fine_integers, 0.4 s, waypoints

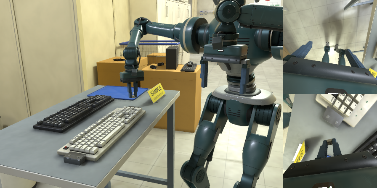R 330 -384 63, 0 0 -100, 93 -38 0, 17. L 489 170 228, 0 0 -100, 0 -100 0, 110. Base. Camera 1171 509 419, -68 -68 -28, -70 72 -3
32988,-38413,6328,-26014,-17523,16,1736,48920,16996,22790,-31407,-26,-4,11000,0,0,0

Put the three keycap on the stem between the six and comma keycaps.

38731,-32355,6131,-20795,-23508,-73,1400,48933,17031,22773,-31418,-26,-4,11000,13,2,3
